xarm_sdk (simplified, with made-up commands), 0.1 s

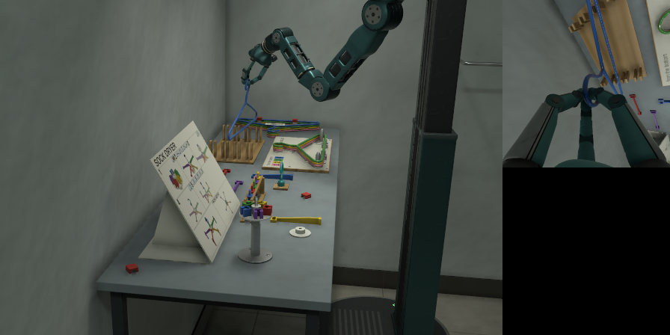R 561 -317 1133, 50 -2 -86, -40 88 -26, 0, tips 0 -6 153, 6 4 154, -7 4 153. Base. Camera 278 2037 1528, 10 -95 -30, -99 -11 1
arm.set_servo_cartesian([561.2, -316.9, 1132.9, -163.6, 25.8, -148.5])
arm.set_gripper_position(0)
arm.move_thumb(0.0, -6.3, 153.3)
arm.move_index(6.3, 3.6, 153.7)
arm.move_middle(-6.8, 3.9, 152.7)
base.move(0.0, 0.0, 0.0)

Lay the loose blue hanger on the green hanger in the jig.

arm.set_servo_cartesian([508.8, -316.1, 1135.4, -160.1, 29.8, -146.3])
arm.move_thumb(0.0, 5.5, 147.1)
arm.move_index(-7.7, -4.3, 144.7)
arm.move_middle(5.1, -3.0, 145.6)
